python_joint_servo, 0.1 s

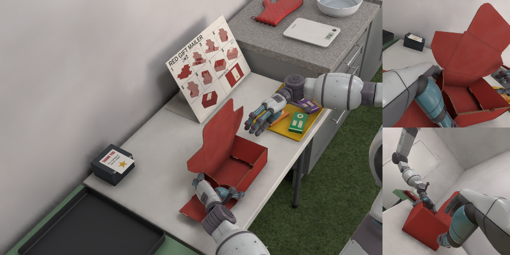R joints 27 36 -23 81 130 -64 -106, 624 -162 103, 27 74 -62, 1 64 77, 66, tips 21 15 154, 30 101 155, 6 101 155. L joints 22 38 -34 96 74 -25 26, 617 88 40, 0 -83 -55, -100 -1 0, 119, tips 21 20 148, 30 -137 147, 7 -135 152. Torso joints 540. Base. Camera 22 942 1338, 46 -55 -69, -81 -58 -8
right.servo_j([0.476, 0.627, -0.406, 1.417, 2.274, -1.116, -1.856])
right.gripper.move(0.066)
right.move_thumb(0.021, 0.015, 0.154)
right.move_index(0.030, 0.101, 0.155)
right.move_middle(0.006, 0.101, 0.155)
left.servo_j([0.387, 0.660, -0.599, 1.680, 1.294, -0.430, 0.446])
left.gripper.move(0.119)
left.move_thumb(0.021, 0.020, 0.148)
left.move_index(0.030, -0.137, 0.147)
left.move_middle(0.007, -0.135, 0.152)
torso.move(0.540)
base.move(0.000, 0.000, 0.000)

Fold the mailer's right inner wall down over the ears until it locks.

right.servo_j([0.525, 0.599, -0.417, 1.356, 2.255, -1.134, -1.854])
right.gripper.move(0.067)
left.servo_j([0.389, 0.659, -0.600, 1.679, 1.293, -0.435, 0.450])
left.move_thumb(0.020, -0.005, 0.153)
left.move_index(0.029, -0.121, 0.152)
left.move_middle(0.006, -0.119, 0.154)
